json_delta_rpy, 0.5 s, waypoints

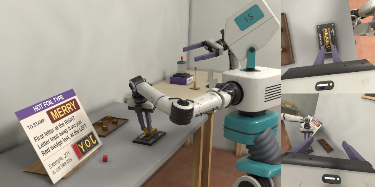R 396 73 399, 39 90 -22, 91 -33 26, 128. L 346 437 68, 13 -35 -93, -92 -39 2, 25. Base. Camera -892 1556 644, 73 -64 -23, -66 -75 1

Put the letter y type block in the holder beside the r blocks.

{"left": {"position": {"x": -0.6, "y": 0.8, "z": -19.5}, "rotation": {"roll": 0.1, "pitch": -0.1, "yaw": -0.5}, "grip": 0.12}, "base": {"forward": -0.2, "left": 0.0, "turn_left": 0.0}}
